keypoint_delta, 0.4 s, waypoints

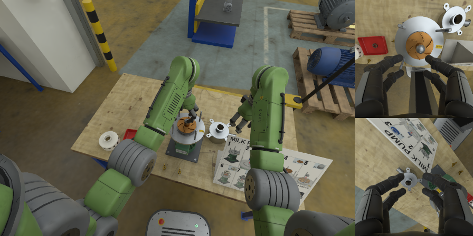R 271 597 368, 0 100 0, -88 0 -48, 36, tips 18 -26 147, 18 26 147, -18 26 147, -18 -26 146. L 22 598 413, 0 100 0, 97 0 -23, 44, tips 18 30 146, 18 -30 147, -18 -29 146, -18 29 146. Base. Head 6 56. Camera 1662, 0 83 56, 100 0 0

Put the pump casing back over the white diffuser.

R500500501503499501495500497t500500500i500500500m500500500r500501500 L391506508502500537498500461t500500500i500500500m500499500r500501500 B500500500
